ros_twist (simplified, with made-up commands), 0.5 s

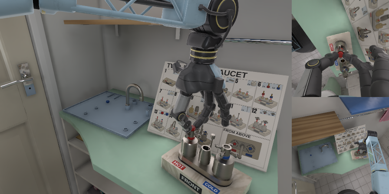R 661 -237 983, 2 4 -100, 90 -43 0, 11, tips 0 -17 175, 30 95 176, 0 17 177, -30 95 176. Camera 249 -393 1250, 72 56 -40, 61 -79 -1

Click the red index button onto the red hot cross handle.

twist: {linear: {x: 0.000, y: 0.001, z: -0.006}, angular: {x: 0.00, y: 0.00, z: 0.00}}
gripper: {position: 0.000}
thumb: {thumb_x: 0.000, thumb_y: -0.012, thumb_z: 0.005}
index: {index_x: 0.000, index_y: -0.004, index_z: 0.002}
middle: {middle_x: 0.000, middle_y: 0.020, middle_z: 0.010}
ring: {ring_x: 0.000, ring_y: -0.003, ring_z: 0.003}
